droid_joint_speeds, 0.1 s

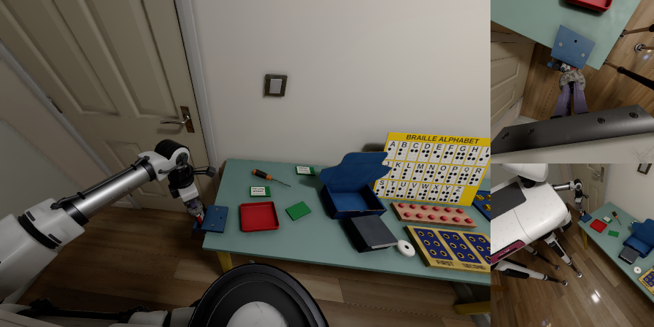R joints -106 102 89 128 -100 -84 -152, 526 247 158, 0 0 -100, -76 -65 0, 7. Torso joints 640. Base. Camera 251 14 655, 70 12 -70, 17 -99 0

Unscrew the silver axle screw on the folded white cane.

[0.02, 0.00, 0.00, -0.02, -0.02, -0.03, 0.07, 0.84, 0.000, 0.000, 0.000, 0.00]
